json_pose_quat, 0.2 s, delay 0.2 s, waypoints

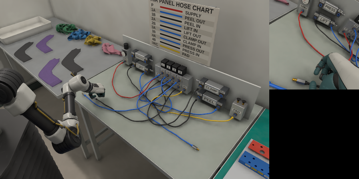R 426 -396 30, 17 12 -98, 56 -83 0, 7, tips 18 31 107, 18 63 108, 6 44 74, -10 40 66, -22 39 59. Base. Camera -560 -628 854, 78 0 -63, -6 -100 -7
{"arm": {"position": [0.426, -0.396, 0.030], "rotation": [0.032, -0.952, -0.290, -0.098], "gripper": 0.007, "thumb": [0.018, 0.031, 0.107], "index": [0.018, 0.063, 0.108], "middle": [0.006, 0.044, 0.074], "ring": [-0.010, 0.040, 0.066], "little": [-0.022, 0.039, 0.059]}, "base": [0.000, 0.000, 0.000]}

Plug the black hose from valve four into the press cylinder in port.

{"arm": {"position": [0.428, -0.391, 0.024], "rotation": [0.033, -0.950, -0.294, -0.099], "gripper": 0.008, "thumb": [0.018, 0.030, 0.106], "ring": [-0.010, 0.040, 0.065], "little": [-0.021, 0.039, 0.059]}}
